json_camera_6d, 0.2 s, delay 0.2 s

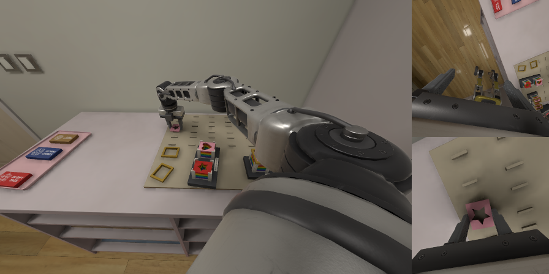R -159 -56 724, 3 66 75, 99 9 -12, 50. L -470 -47 14, 0 76 64, 64 -49 59, 110. Base. Head -50 40. Camera 1313, 0 -76 -64
{"right": {"position": [-0.159, -0.056, 0.724], "rotation": [0.150, -0.748, 0.646, 0.988, 0.095, -0.119], "gripper": 0.050}, "left": {"position": [-0.470, -0.047, 0.014], "rotation": [-0.766, -0.415, 0.491, 0.643, -0.494, 0.586], "gripper": 0.110}, "base": [0.000, 0.000, 0.000], "head": [-0.872, 0.700]}

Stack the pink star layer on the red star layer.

{"right": {"position": [-0.126, -0.052, 0.643], "rotation": [0.497, -0.667, 0.555, 0.864, 0.321, -0.388], "gripper": 0.046}, "left": {"position": [-0.470, -0.047, 0.014], "rotation": [-0.766, -0.415, 0.491, 0.643, -0.494, 0.586], "gripper": 0.110}, "base": [0.000, 0.000, 0.000], "head": [-0.871, 0.699]}
